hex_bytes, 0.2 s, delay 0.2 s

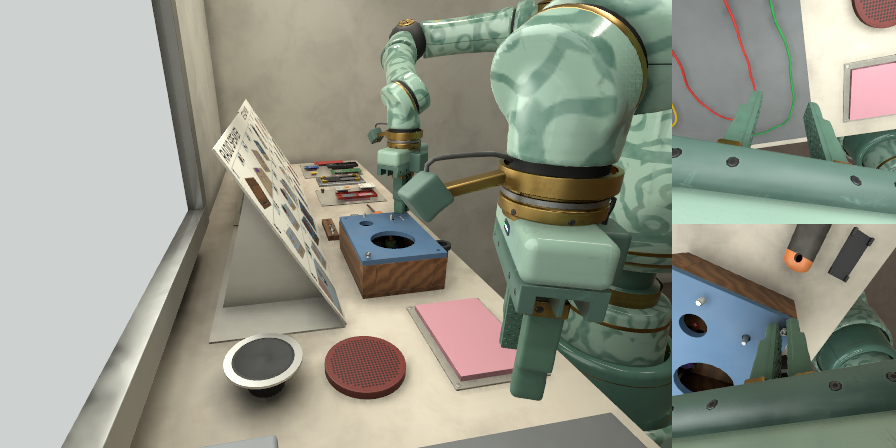R 127 260 747, 1 100 0, 67 -1 75, 8. L 138 210 243, -1 100 0, 24 0 97, 44. Base. Camera 1145, -1 37 93, 100 3 0

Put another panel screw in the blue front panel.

800800800800800800CAF8008008008008008009A0800800800
